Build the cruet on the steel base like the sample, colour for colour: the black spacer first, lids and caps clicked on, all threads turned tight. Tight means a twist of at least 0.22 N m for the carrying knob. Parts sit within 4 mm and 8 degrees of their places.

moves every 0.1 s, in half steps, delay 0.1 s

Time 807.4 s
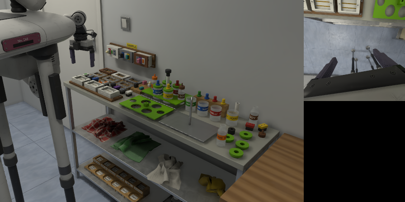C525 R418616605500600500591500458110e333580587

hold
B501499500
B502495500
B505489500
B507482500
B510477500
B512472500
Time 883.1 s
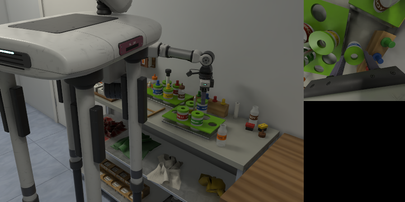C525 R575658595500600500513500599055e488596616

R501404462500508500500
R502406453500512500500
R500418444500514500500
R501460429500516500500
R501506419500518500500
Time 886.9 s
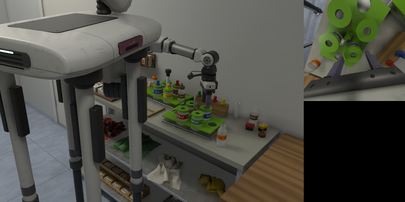C525 R573650571501600500491500600065e495587612

R447412543
R436430551500502500500
R425464563
R414500571500502503500
R410514574500502503500
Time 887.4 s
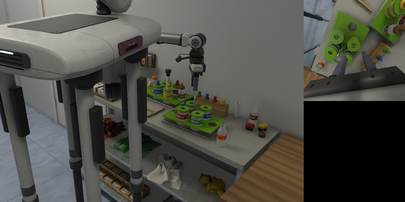C525 R558635583501600500493500600046e476582613

R410518574500504500500
R410518574500504500500
R410520574
R412520572501502502500
R411520571501504502500
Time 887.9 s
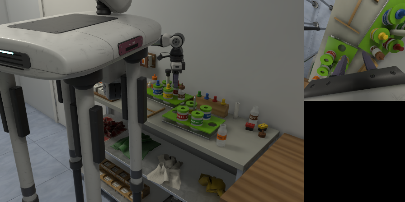C525 R535640601501600500496500600046e449589612

R410520574
R410520574500502500500e416538469
R410520574500502500500
R410518574500504500500
R410518574
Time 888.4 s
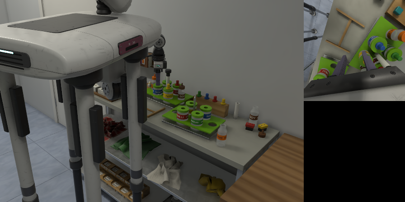C525 R513644619501600500498500600046e427597605

R410518574501502502500
R410520574501502502500
R410520574501504502500
R410520574
R410518574500502500500
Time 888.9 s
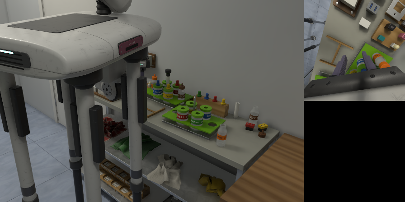C525 R490649638500600500501500600046e413603596

R412518572500502500500
R412518572500504500500
R410520574
R410520574501502502500
R409520572501502502500e496518498
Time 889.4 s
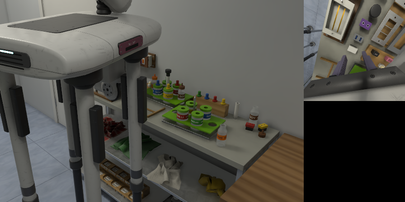C525 R467654656501600499503501600046e407607591

R410518574501504502500
R412520572
R412520572
R412520572500502500500
R412520575500504500500
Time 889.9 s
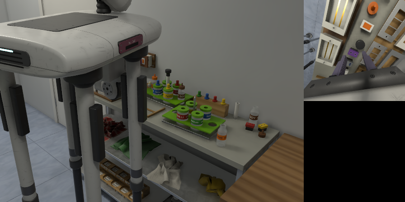C525 R445658674500600499505501600046e408610592

R412520575503504500500
R418520570
R426522564501502502500
R442522552
R458522540501502502500
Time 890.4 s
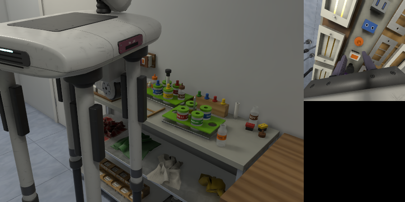C525 R424664690500600499508501600046e417611600

R474516525
hold
hold
hold
R500500500
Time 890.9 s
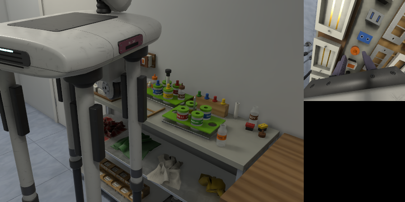C525 R419666695500600500509500600046e423612605

R500502500
R500514503
R500526507
R500538507
R500542503
R500538500
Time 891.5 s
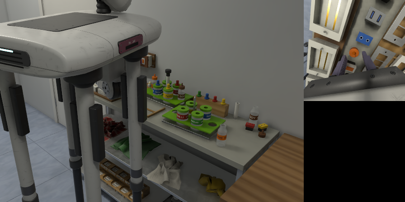C525 R419671696500600500509500600046e425614606

R500528500
R502516499
hold
R500500500
R498500501500500500460
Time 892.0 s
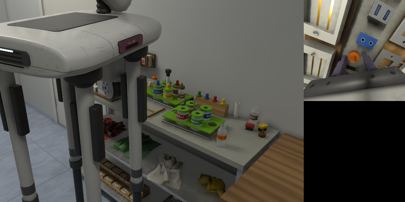C525 R419677695500600500509500600046e425617606

R500500500500500500460
R500502500500500500460
hold
hold
hold
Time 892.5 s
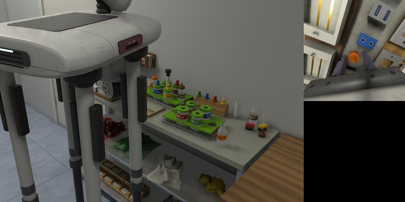C525 R419677695500600500509500600046e425617606

hold
R500500500500500500460
R500500500500500500467
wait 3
R503480498
R510458490
